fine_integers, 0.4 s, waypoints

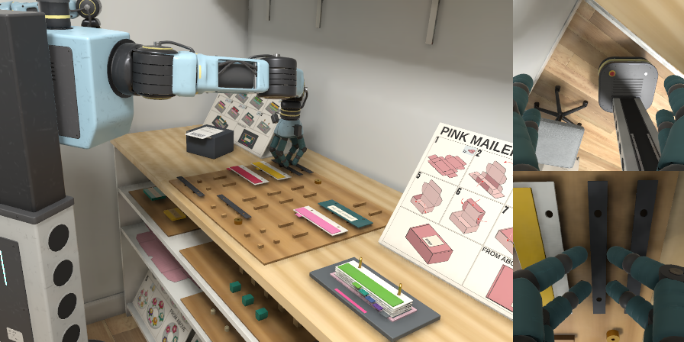R 562 -363 37, -1 0 -100, 82 -57 -1, 16, tips 19 -17 130, 19 15 129, -19 15 129, -19 -15 129. L 416 223 237, 0 0 -100, 0 -100 0, 112, tips 19 66 131, 19 -66 131, -19 -66 131, -19 66 131. Base. Camera -759 -801 538, 86 35 -36, 39 -92 4
56237,-36331,3684,-27794,-14469,74,1622,1859,-1717,12984,1857,1525,12911,-1857,1492,12915,-1857,-1463,12921,41567,22267,23696,31415,9,-32,11170,1857,6610,13104,1857,-6607,13105,-1857,-6607,13104,-1857,6614,13101,0,0,0

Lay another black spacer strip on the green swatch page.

56230,-36364,2159,-27801,-14469,69,2512,1859,-2045,13130,1857,2108,13139,-1857,2013,13139,-1857,-2032,13144,41553,22273,23699,31414,9,-46,11170,1857,6610,13104,1857,-6607,13105,-1857,-6607,13105,-1857,6614,13101,2,1,1
